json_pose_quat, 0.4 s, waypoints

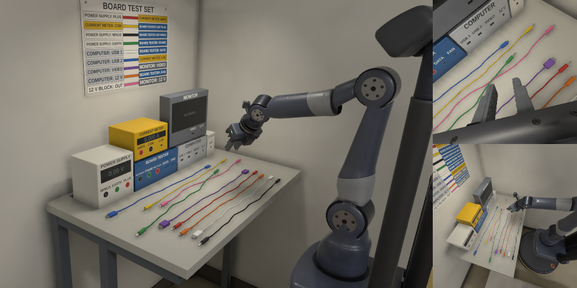R 500 -78 150, 58 -28 -76, -45 -89 -1, 27. Base. Camera -85 1008 569, 49 -81 -32, -85 -53 6
{"arm": {"position": [0.500, -0.078, 0.150], "rotation": [0.076, 0.914, -0.217, 0.334], "gripper": 0.027}, "base": [0.000, 0.000, 0.000]}

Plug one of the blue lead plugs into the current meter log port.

{"arm": {"position": [0.559, -0.104, 0.114], "rotation": [0.148, 0.842, -0.412, 0.314], "gripper": 0.019}}
